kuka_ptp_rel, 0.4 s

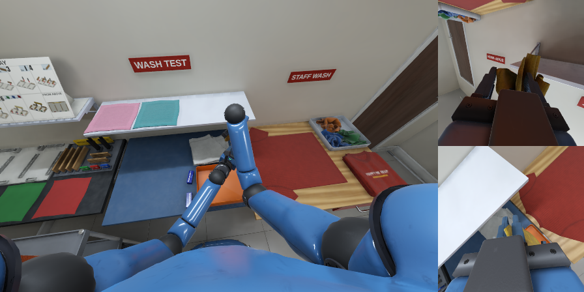R joints -14 29 108 -24 -100 36, 657 -168 1249, 62 -26 -74, -52 -85 -14, 10. L joints -37 8 86 -1 -12 173, 580 -163 1106, 79 -60 -14, 61 78 14, 61. Torso joints 842. Base. Head -6 52. Camera 105 -8 1761, 61 -7 -79, -11 -99 0

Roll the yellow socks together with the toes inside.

R: GRIP(5.1)
L: PTP_REL {A1 0.00, A2 2.31, A3 -2.95, A4 0.04, A5 0.63, A6 -0.03}
L: GRIP(47.4)
